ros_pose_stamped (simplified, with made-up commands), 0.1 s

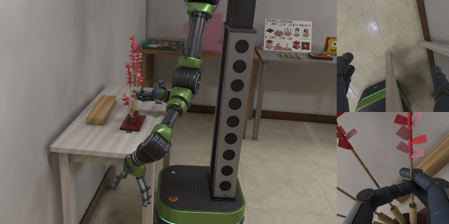R 360 146 852, 100 -2 7, 3 -70 -72, 0, tips 0 22 122, 12 20 146, -12 21 146. L 324 621 613, 12 2 -99, 86 -51 9, 126, tips 0 75 145, 12 -74 147, -12 -74 147. Camera 199 1739 1381, 0 -93 -36, -100 -2 4
right_pose: {position: {x: 0.3597, y: 0.1458, z: 0.8521}, orientation: {x: -0.627, y: 0.273, z: -0.675, w: 0.277}}
right_gripper: {position: 0.0000}
right_thumb: {thumb_x: 0.0000, thumb_y: 0.0221, thumb_z: 0.1217}
right_index: {index_x: 0.0115, index_y: 0.0195, index_z: 0.1457}
right_middle: {middle_x: -0.0115, middle_y: 0.0208, middle_z: 0.1459}
left_pose: {position: {x: 0.3240, y: 0.6214, z: 0.6127}, orientation: {x: 0.866, y: 0.497, z: 0.055, w: 0.022}}
left_gripper: {position: 0.1261}
left_thumb: {thumb_x: 0.0000, thumb_y: 0.0752, thumb_z: 0.1454}
left_index: {index_x: 0.0115, index_y: -0.0741, index_z: 0.1465}
left_middle: {middle_x: -0.0115, middle_y: -0.0741, middle_z: 0.1465}

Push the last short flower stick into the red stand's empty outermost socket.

right_pose: {position: {x: 0.3600, y: 0.1463, z: 0.8513}, orientation: {x: -0.626, y: 0.274, z: -0.675, w: 0.278}}
right_thumb: {thumb_x: 0.0000, thumb_y: 0.0201, thumb_z: 0.1247}
right_index: {index_x: 0.0115, index_y: 0.0305, index_z: 0.1467}
right_middle: {middle_x: -0.0115, middle_y: 0.0328, middle_z: 0.1469}
